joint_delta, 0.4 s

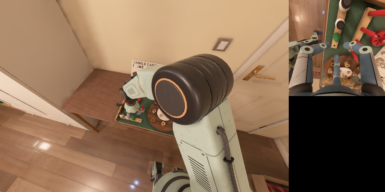R joints -48 34 102 -10 39 73, 322 379 117, 1 -1 -100, 96 -29 1, 40, tips 0 -28 146, 24 14 146, -24 14 146. Torso joints 282. Base. Camera 43 229 743, 57 15 -81, 25 -97 0

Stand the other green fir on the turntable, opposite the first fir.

R496527488502483524499t500500500i500500500m500500500 B500500500
